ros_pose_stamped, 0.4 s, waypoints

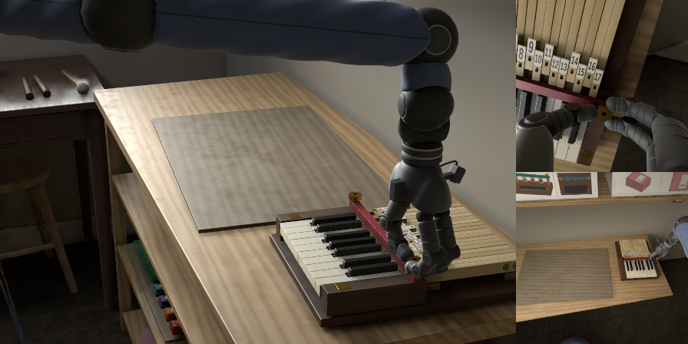R 789 -838 77, -1 1 -100, 14 -99 -1, 10, tips 0 -18 158, 15 15 160, -15 15 159. Base. Camera 173 -1884 714, 30 88 -37, 94 -33 -1
pose: {position: {x: 0.7895, y: -0.8378, z: 0.0767}, orientation: {x: -0.998, y: -0.070, z: 0.004, w: 0.004}}
gripper: {position: 0.0103}
thumb: {thumb_x: 0.0000, thumb_y: -0.0175, thumb_z: 0.1580}
index: {index_x: 0.0152, index_y: 0.0154, index_z: 0.1598}
middle: {middle_x: -0.0152, middle_y: 0.0151, middle_z: 0.1593}
base: {forward: 0.0000, left: 0.0000, turn_left: 0.000}

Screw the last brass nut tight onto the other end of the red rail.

pose: {position: {x: 0.7886, y: -0.8388, z: 0.0759}, orientation: {x: -0.997, y: -0.076, z: 0.004, w: 0.005}}
gripper: {position: 0.0084}
thumb: {thumb_x: 0.0000, thumb_y: -0.0176, thumb_z: 0.1575}
index: {index_x: 0.0152, index_y: 0.0149, index_z: 0.1593}
middle: {middle_x: -0.0152, middle_y: 0.0152, middle_z: 0.1588}
base: {forward: 0.0001, left: -0.0001, turn_left: 0.000}
